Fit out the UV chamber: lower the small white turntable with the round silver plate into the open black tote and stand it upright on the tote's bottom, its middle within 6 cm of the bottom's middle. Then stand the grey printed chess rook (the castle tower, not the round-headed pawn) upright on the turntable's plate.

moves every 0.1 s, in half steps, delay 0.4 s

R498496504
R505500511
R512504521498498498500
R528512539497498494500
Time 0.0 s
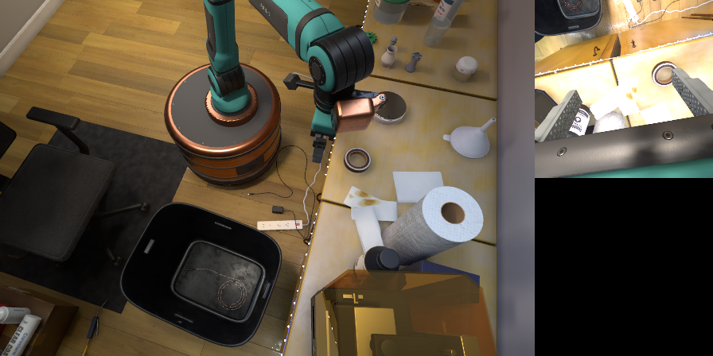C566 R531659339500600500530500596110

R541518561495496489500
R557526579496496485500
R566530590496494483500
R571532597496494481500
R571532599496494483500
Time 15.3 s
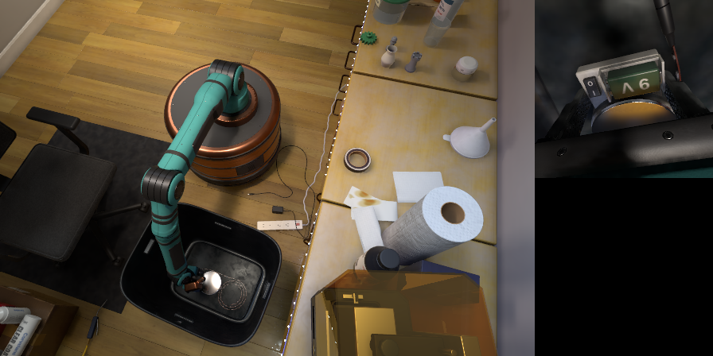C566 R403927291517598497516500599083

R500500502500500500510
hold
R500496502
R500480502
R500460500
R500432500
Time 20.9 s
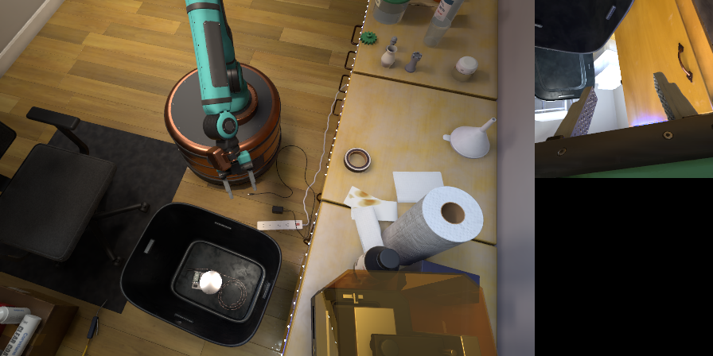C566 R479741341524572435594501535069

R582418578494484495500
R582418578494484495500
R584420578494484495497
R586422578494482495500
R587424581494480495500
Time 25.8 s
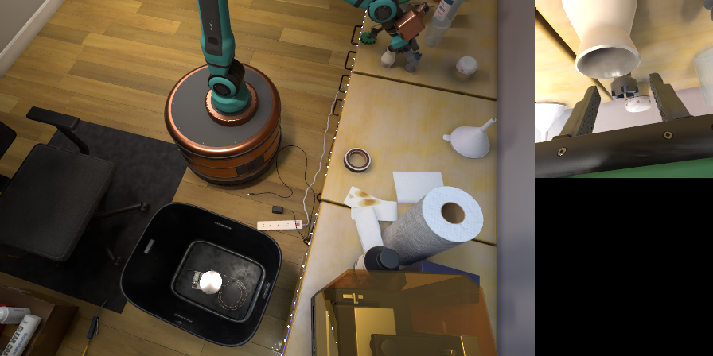C566 R625707445565574483525500597060

R498498500500500500460
R498498500500500500460
R498498500500500500460
R498496500500500500465
R498494502
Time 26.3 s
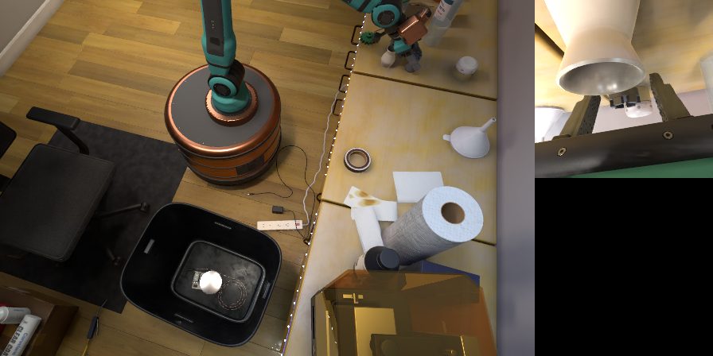C566 R628710445565574483525500597060

R496484502
R496470502
R494450501
R492434501
R486424500
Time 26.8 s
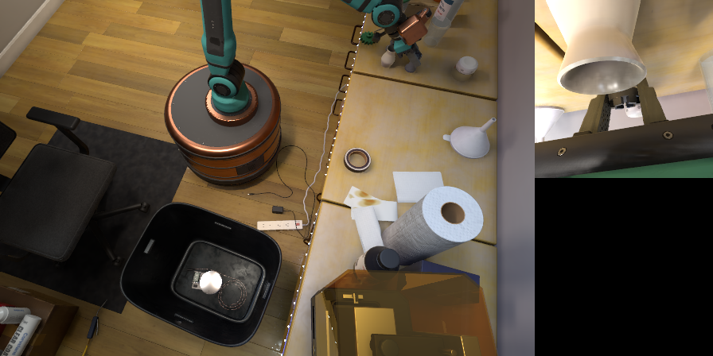C566 R628710445565574483525500597030

R480424496
R477436493500502500500
R479456492
R487476492
hold
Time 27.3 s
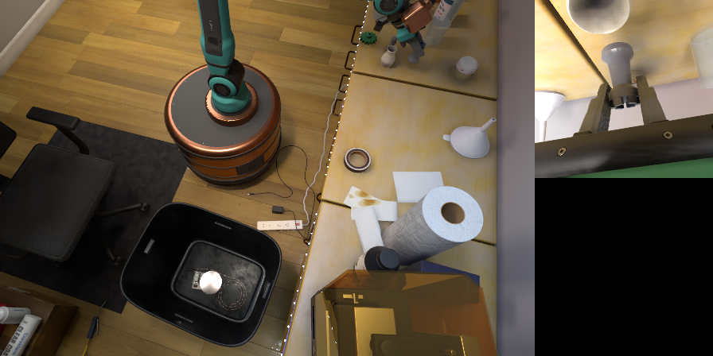C566 R626697445565574483525500597030

hold
R498498502
hold
hold
hold
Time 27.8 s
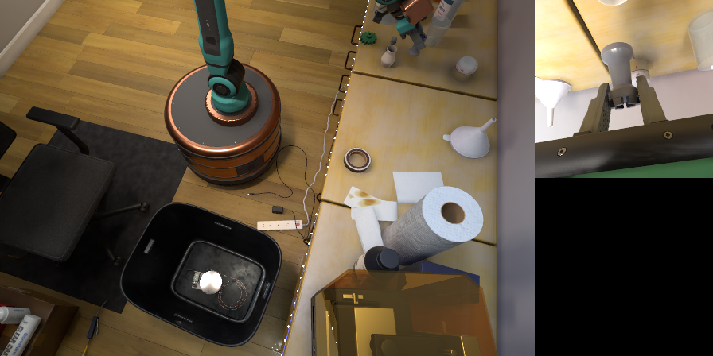C566 R623690443564574482526500597030

R485490492500502500500
R470484482500504500500
R442480465500508500500
R419486450500512500500
R399492434500518500500
R389498429500520500500
R386502424500520500500
R384502424500522502500
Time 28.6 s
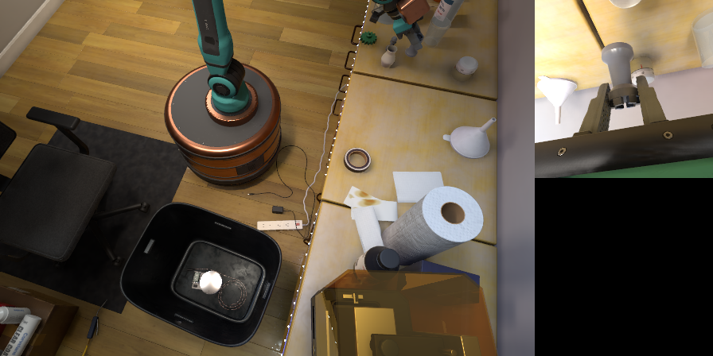C566 R616688439564574480529500596030

R384502424498522502500
R384500424498524502500
R384502424498524500500
R384504424500526502500
R384508422500528502500
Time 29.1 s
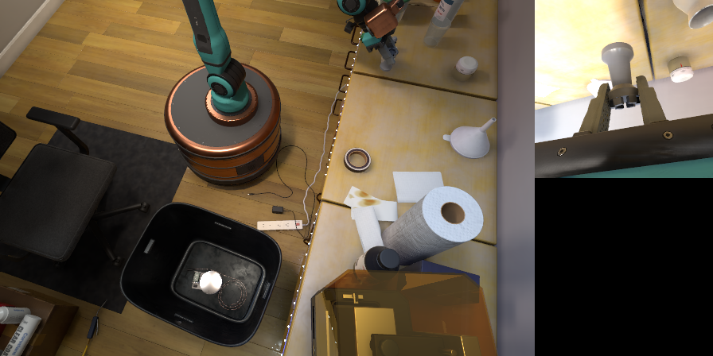C566 R594688424561574473542499591030

R384512422500528502500
R384516420498528502500
R386520420498528502500
R389526419498530502500
R391532419500530502500
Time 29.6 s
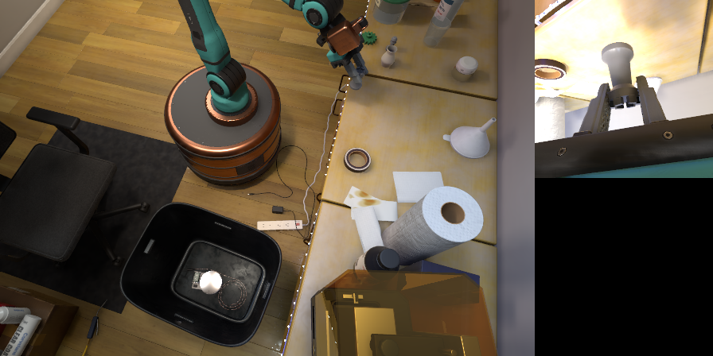C566 R568689407555574462558499582030

R391538419500530502500
R393542419498530502500
R397548420498528502500
R398552422498528502500
R400558422500528502500
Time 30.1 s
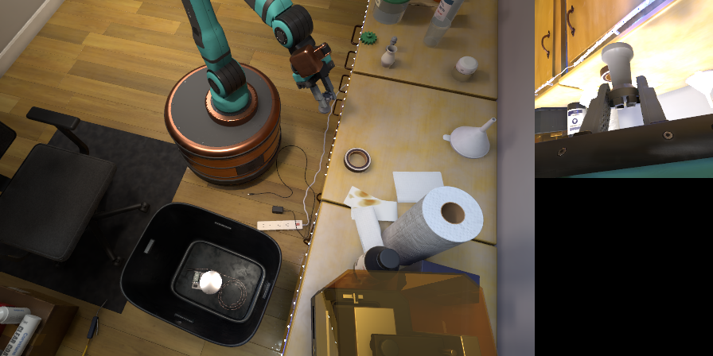C566 R543695389545574451574499567030

R402562420500528502500
R406568421500526502500
R410572423498524500500
R410572423498522500500
R410574423500522502500
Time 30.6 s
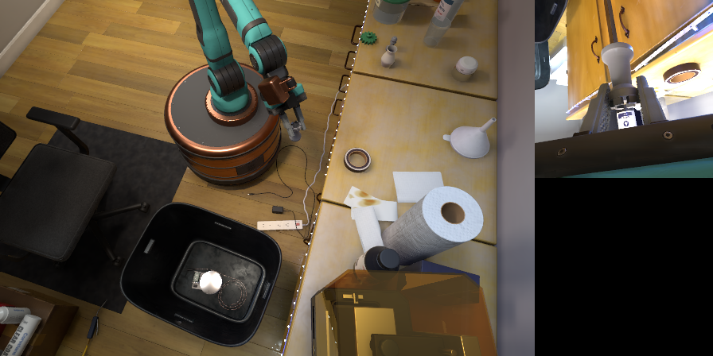C566 R519706371534574442587499550030

R410574423500522502500
R412574423500522502500
R412572425498522502500
R412572425498520502500
R412574425500520500500
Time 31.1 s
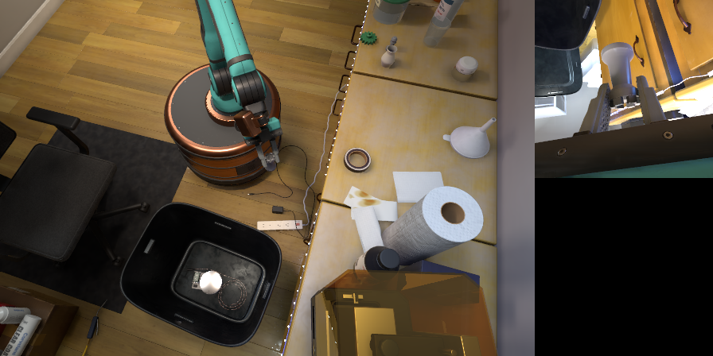C566 R499722353523574437594499533030

R410574423500518500500
R410574423500518500500
R410572425498518502500
R410572425498516502500
R410574425500516502500
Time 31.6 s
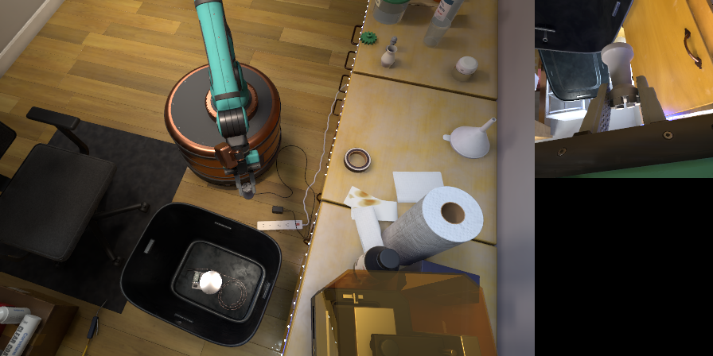C566 R478741334511574434599499516030

R410574425500514500500
R410574425500514500500
R410572427498514500500
R410574427498514500500
R410578429498512500500
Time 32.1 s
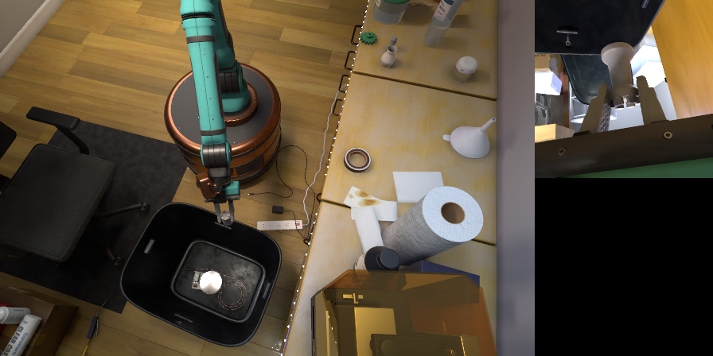C566 R460757318503574433600500505030

R413580430500512502500
R423584439500510500500
R432580446500508500500
R450566460498506500500
R465546474
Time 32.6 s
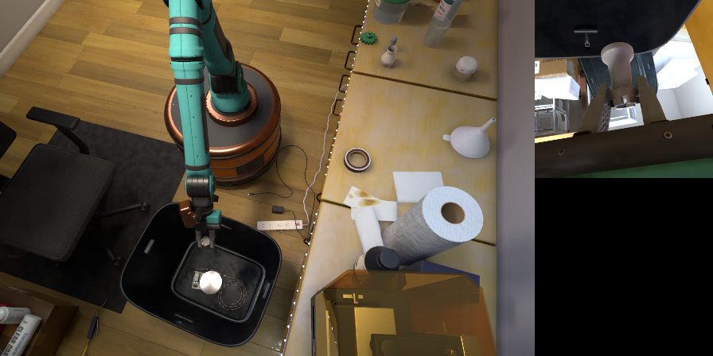C566 R439776300496574433600500493030

R483524488
hold
hold
hold
hold
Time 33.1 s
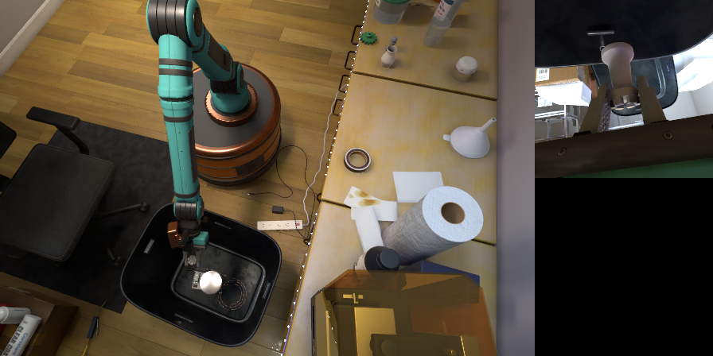C566 R428791290492574434599500488030

hold
hold
R500496502
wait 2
R493510495500502500500
R485526490
R474554481500504500500
R467578476500504500500
R463598474500504500500
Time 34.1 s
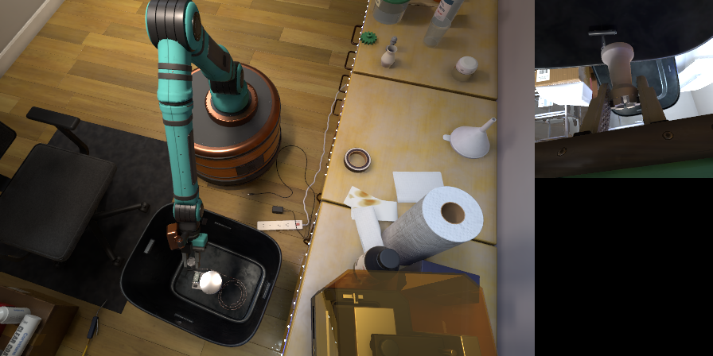C566 R427792290492574433599500488030

R465612476500504500500
R470618480
R477622487498504502500
R483622494
R490624499
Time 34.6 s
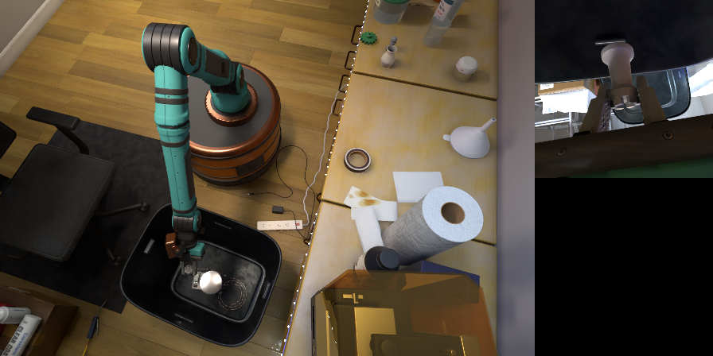C566 R420808284490575434599500485030

R496624504
R499626508
R501626510
R501626510
R501624508
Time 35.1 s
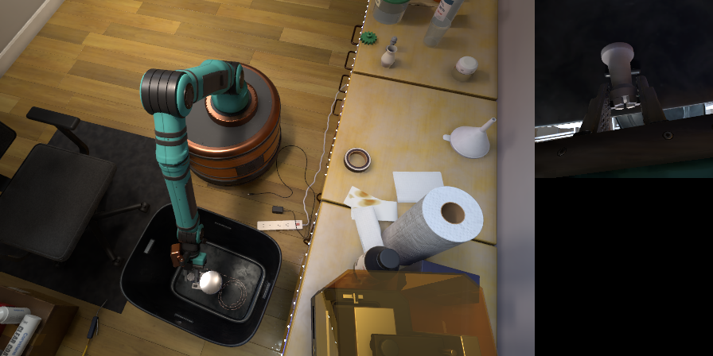C566 R416837282488574434599500483030

R501622510
R501620510
R503614510
R503606510
R503598510
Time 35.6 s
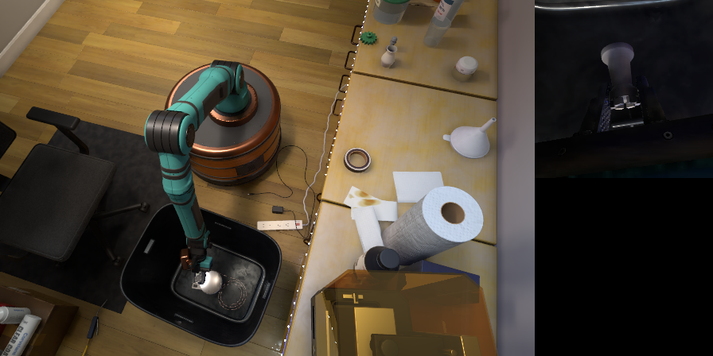C566 R416867284488574434599500483030

R501590510
R501582510
R499568506
R500558504
R500544502
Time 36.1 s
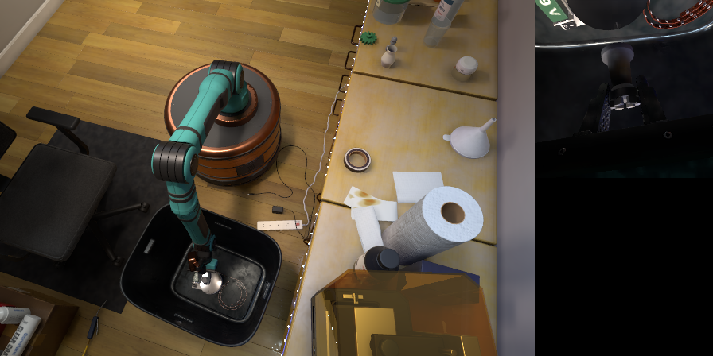C566 R417893286488574434599500483030

R500536500
R500524500
R500518500
R500510500
hold
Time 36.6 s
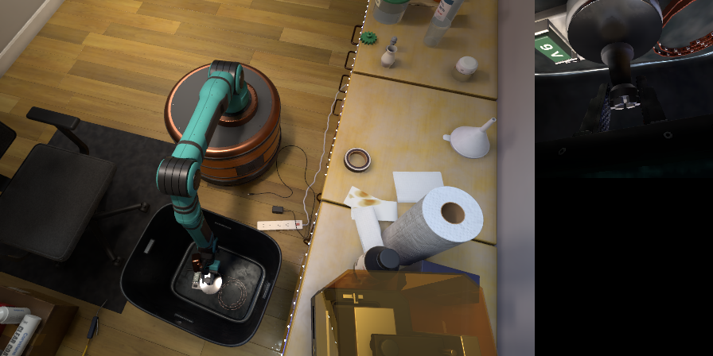C566 R417908287488574434599500483030

hold
R500498500500500498529
hold
hold
hold
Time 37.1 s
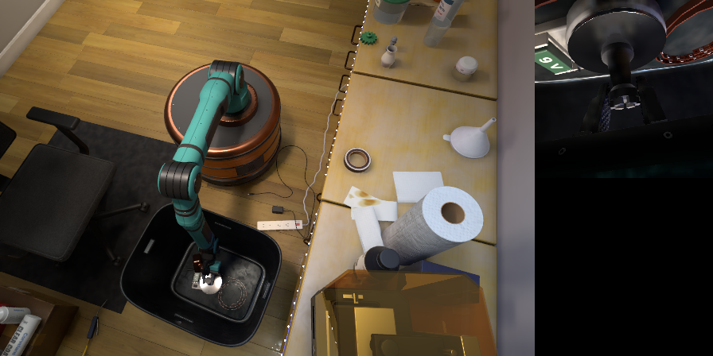C566 R417911287488574434599500483030

R500494500
R500482500
R500464500
R500436500
R500414498
R500392496498500502500
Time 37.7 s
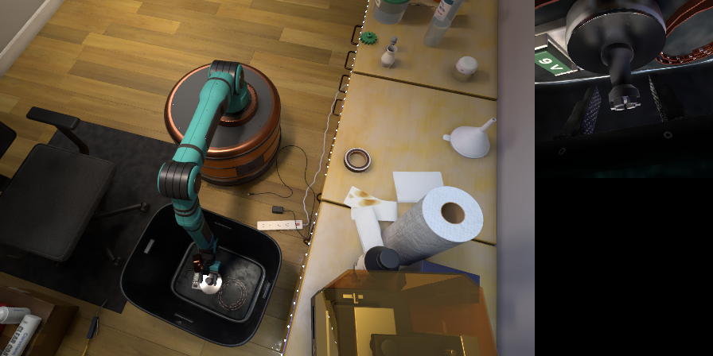C566 R417911287489574434599500483059

R499380494496500502503
R499374494496500502500
R497372492494500501500
R497372492494500501500
R499372492494500499503
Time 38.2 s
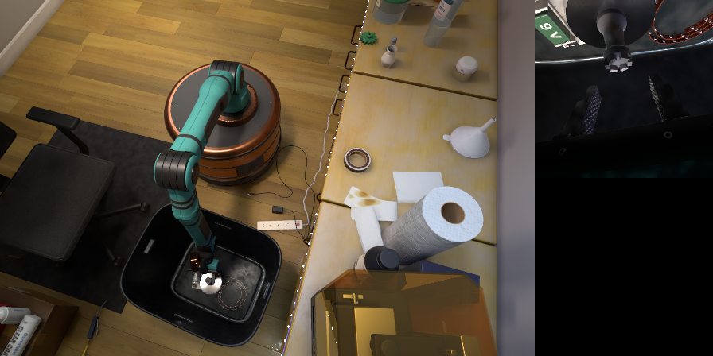C566 R417897286489574434599500483059

R497370492494500499500
R499370492494500501500
R497372492494500501500
R499372492494500501503
R497372492494500501500
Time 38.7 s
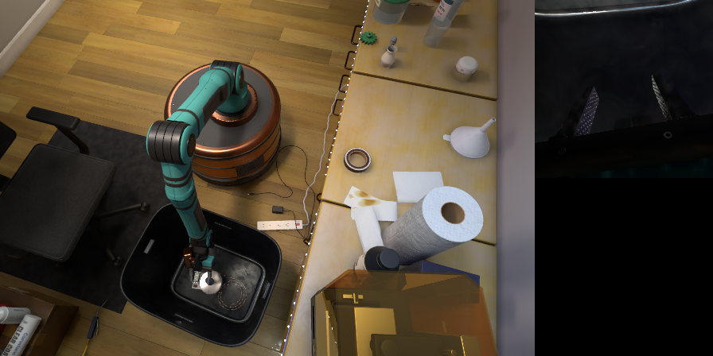C566 R416868285488571430599500483065

R499372492494500501500
R499378494494500501500
R499390494
R496414496496500500500
R498440496
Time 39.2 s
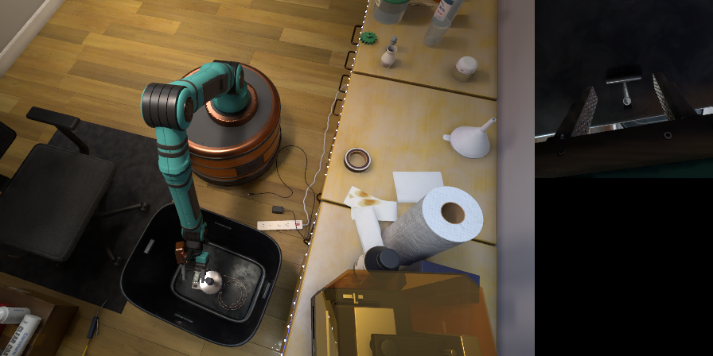C566 R416839283487567427599500483068

R498468498498500500500
hold
hold
hold
R500496502
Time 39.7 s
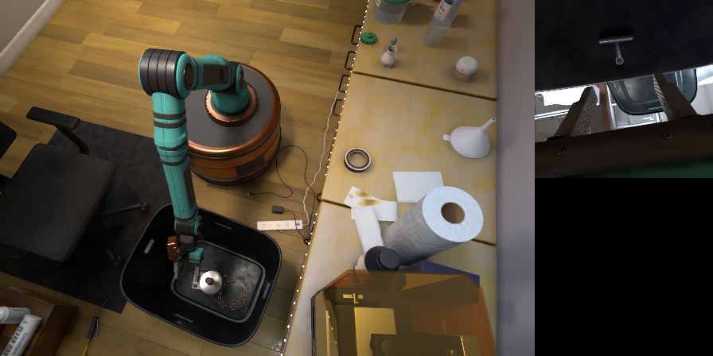C566 R416817281487565425599500483068

hold
hold
hold
hold
hold
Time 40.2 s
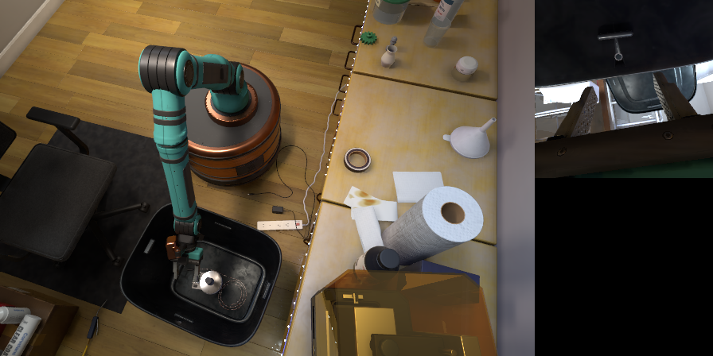C566 R416816281487564425599500483068

hold
hold
hold
hold
hold
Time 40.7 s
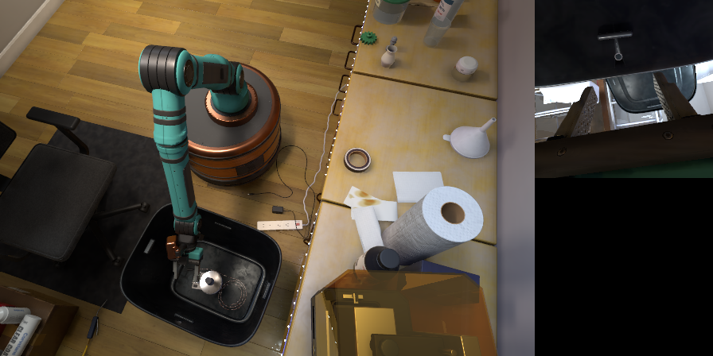C566 R416816281487564425599500483068

done
